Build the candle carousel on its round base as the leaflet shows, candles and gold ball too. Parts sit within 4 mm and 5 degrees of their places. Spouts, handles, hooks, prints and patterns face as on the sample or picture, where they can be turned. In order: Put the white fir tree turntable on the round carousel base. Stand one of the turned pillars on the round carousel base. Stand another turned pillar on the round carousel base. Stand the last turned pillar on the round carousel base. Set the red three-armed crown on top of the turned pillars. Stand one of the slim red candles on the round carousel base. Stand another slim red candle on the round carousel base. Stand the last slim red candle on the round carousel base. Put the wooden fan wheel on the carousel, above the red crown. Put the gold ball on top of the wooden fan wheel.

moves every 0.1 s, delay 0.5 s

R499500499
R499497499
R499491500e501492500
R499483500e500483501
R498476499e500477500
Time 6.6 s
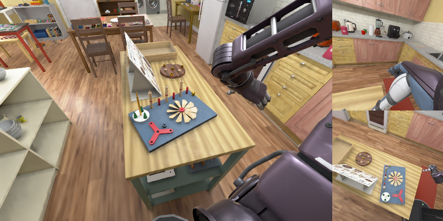C547 R566575336517587546593500464081t513490603i518589604m503590605r489590602l476588586e569494286 E472546

R499471499e501476496
R499473499e501477497
R499476499e501478499
R499479499e501479501
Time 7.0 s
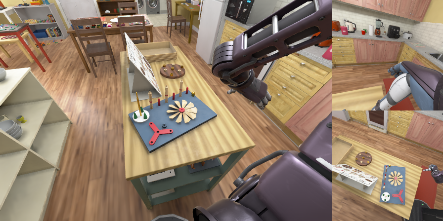C547 R566574336517587546593500464081t513490603i518589604m503590605r489590602l476588586e569496286 E472546

R499478500e501478501
R499477500e501478501
R499478500e500478502
R499483499e500480505
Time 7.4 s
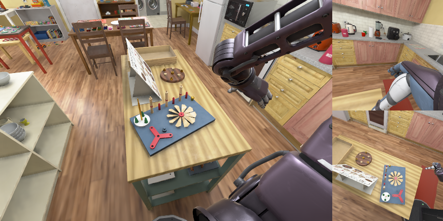C547 R566573336517587546593500464081t513490603i518589604m503590605r489590602l476588586e569494285 E472546

hold
hold
hold
hold
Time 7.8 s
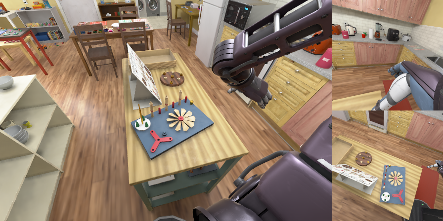C547 R566573336517587546593500464081t513490603i518589604m503590605r489590602l476588586e569494285 E472546

hold
hold
R497501499500501502500
R494507498500503507500
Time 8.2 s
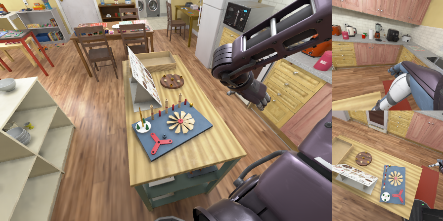C547 R566575336517587546593500464081t513490603i518589604m503590605r489590602l476588586e569495286 E472546

R489515495500506515500e512507500
R483523493499510523500e518511500
R473528492499515532500e524517500
R461530493499520540500e530525500
R448527495499525548500e534531500
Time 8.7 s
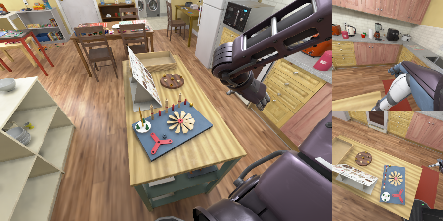C547 R566576336515588545593504463081t513490603i518589604m503590605r489590602l476588586e570495287 E472546

R437519500497529555500e537538501
R429506507496534560500e537545502
R426491517492540564500e535553503
R430475528487545566500e532562505
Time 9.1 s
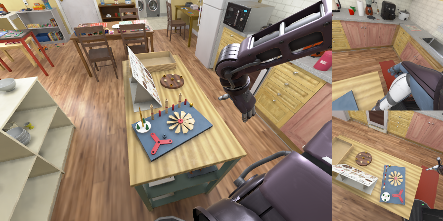C547 R555587333487589544575538446081t513490603i518589604m503590605r489590602l476588586e578502287 E472546

R441463540482548567500e526567507
R456458549476550567500e519571509
R472461556468550566500e510574512
R486474558460547562500
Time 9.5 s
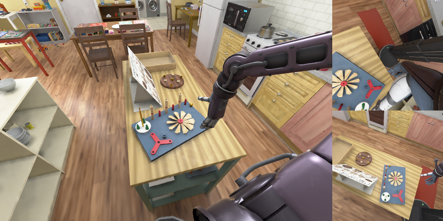C547 R527590336447563557497565424081t513490603i518589604m503590605r489590602l476588586e592518288 E472546

R494492557453544558500
R495510552448540553500e480570520
R489527543445535546500e471564522
R481540530444528537500e465557522
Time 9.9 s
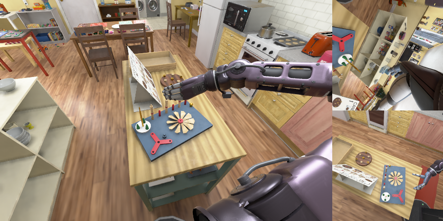C547 R509574355450536579415497448081t513490603i518589604m503590605r489590602l476588586e599544292 E472546

R471545515445521529500e462547521
R462544500448514523500e460538520
R457538487453508517500e461529518
R455531478458504511500e462522516
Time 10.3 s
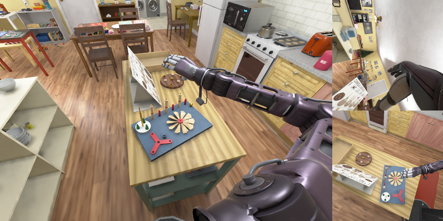C547 R507577375460559570437427526081t513490603i518589604m503590605r489590602l476588586e593571299 E472546

R457524472463500507500e465516514
R461516471469497504500e470511512
R470510474477496502500
R478505479484497501500
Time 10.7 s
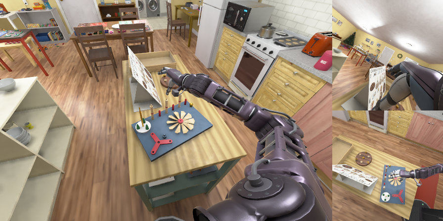C547 R493595376447581527471453583081t513490603i518589604m503590605r489590602l476588586e577587307 E472546

R487503486490498501500
hold
R498499498
hold
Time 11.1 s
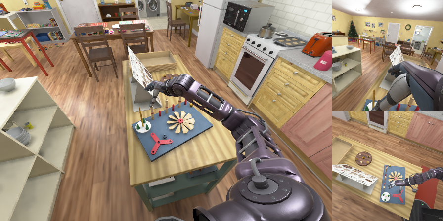C547 R477603363442580487471494595081t513490603i518589604m503590605r489590602l476588586e565592312 E472546

hold
hold
hold
hold
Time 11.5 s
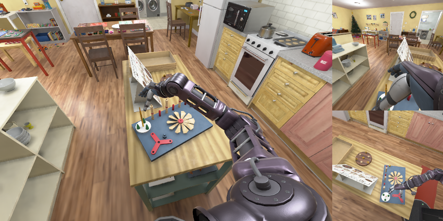C547 R475603360441579481470500595081t513490603i518589604m503590605r489590602l476588586e562593313 E472546

R499499497
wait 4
Ri501500500r500495501l500499500
Rm501500500r500472499l501485506
Ri502500500r501448478l504459500
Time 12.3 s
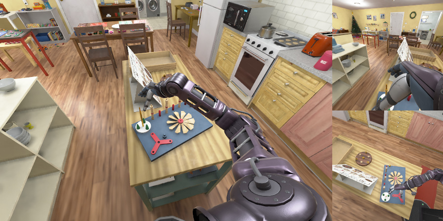C547 R475603360441579481470500595081t513490603i518589604m503590605r489590602l476588586e562593313 E472546

Rm502500500r502454460l506448478
Rr501476458l504464462
Rr500494476l501487468
Rr500500491l500500484
Rr500501497
R499498500500499499500t500510501i500487501m500489500r501500498l501500497
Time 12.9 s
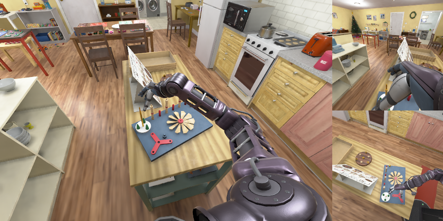C547 R475603360441579481470500595081t513490603i519589604m504590605r491546591l479556590e562593313 E472546

R498494502501499497500t500512501i500485501m500488500
R496494505502499494500t500514501i500488500m500488500
R494498511503498491500t500512500i500489500m500488500
R492506515504497488500t500512500i500490500m500488500
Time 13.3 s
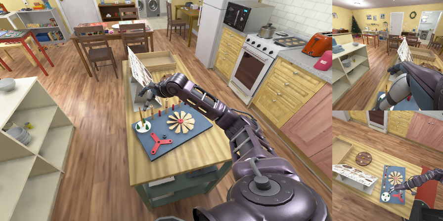C547 R475603360441579482470500595081t513489603i520589604m505590605r491534557l482533552e562593313 E472546

R491512516505497486500t500505500i500495500m500493500
R491516515506497484500t500504500i500497500m500495500
R491519513507496482500i500498500m500498500
R491521511507496482500t501517497i499491499m500492498r500501499l500501499e480490509
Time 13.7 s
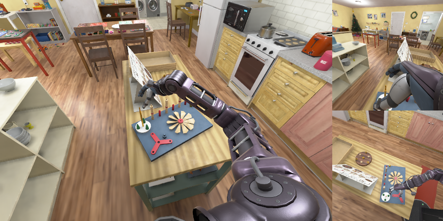C547 R474602362446582482468500595059t513503605i520574605m505576605r492533555l482532550e559590316 E472546

R491524508508496482500t500504499i500497499m500497499r500501500l500501500e481490508
R492524506508497483500t500498500i500502500m500501500e482495505
R492522502507497486500r500500501e483501502
R494518500505497489500
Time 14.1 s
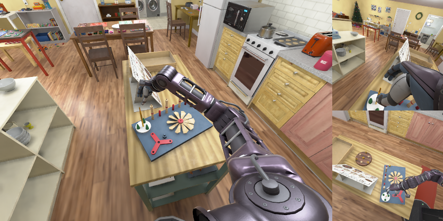C547 R471607369464592486464500593042t513511605i520566605m505566605r492533555l482532550e549588320 E472546

R496515498504498492500
R497511498503499494500
R497508498502499496500
R498505498
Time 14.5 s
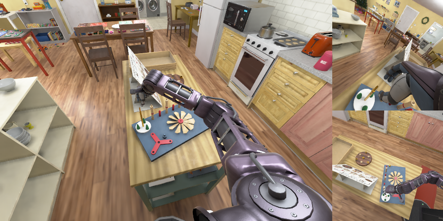C547 R469617373488599494459500591035t513516604i520563605m505564605r492534555l482533550e542586322 E472546

R499502498501500499500
R499501499
hold
hold
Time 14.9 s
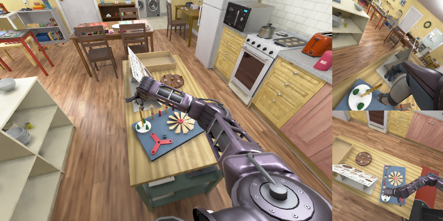C547 R468623373499600499457500590038t513514604i520565605m505565605r492534556l482533550e539587322 E472546

R500499498
hold
hold
hold
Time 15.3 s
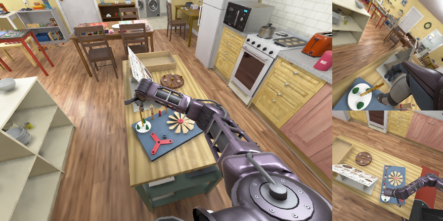C547 R467624373500600500457500590038t513514604i520565605m505565605r492534556l482533550e538587322 E472546

R499505499t500505500i500495500m500496500
R499511499
R498518498t500505500i500495500m500496500
R497520498t500504500i500495500m500496500
R497519498t500504500i500495500m500496500
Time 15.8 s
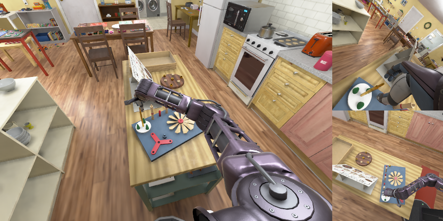C547 R467624373500600500457500590038t513514604i520565605m505565605r492534556l482533550e538587322 E472546

R498516498i500495500m500496500
R498510498t500504500i500495500m500496500
R498506498t500504500i500495500m500496500
Ri500495500m500496500
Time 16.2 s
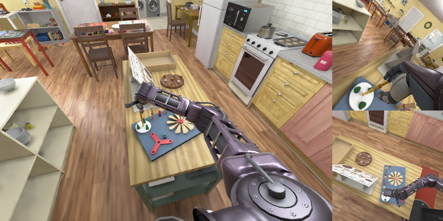C547 R467631373500600500457500590027t513520604i520558605m505560605r492534556l482533550e537590320 E472546

Rt500504500i500495500m500496500
Rt499504500i500495500m500496500
Rt499504500i500495500m500495500
Rt500504500i500494500m500495500
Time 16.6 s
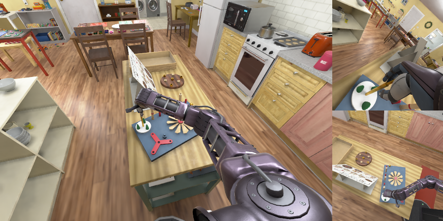C547 R466636373500600500457500590017t513524604i520552605m505555605r492534556l482533550e536592319 E472546

Rt500505500m500495500
Rt501500500i500498499m500495500
Rt501505499i499497499m500499499
Rt501510496i499496498m499498497r500500498l500500498
